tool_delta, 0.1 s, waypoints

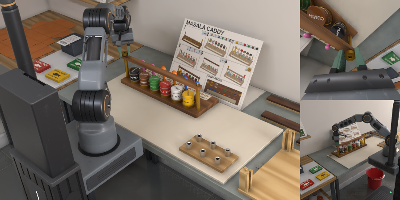R -202 927 1830, 0 100 0, -100 0 -9, 27. Base. Camera 1096, -5 55 83, 100 9 0

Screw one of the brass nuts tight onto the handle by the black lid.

R499500500500500500510 B500500500
